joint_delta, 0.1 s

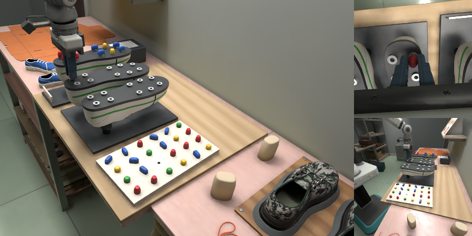R joints -46 27 98 0 55 30, 433 390 168, 0 0 -100, -28 96 0, 15. Torso joints 465. Camera 407 -384 558, 36 72 -59, 92 -39 9

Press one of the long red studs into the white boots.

R500503503500495500485
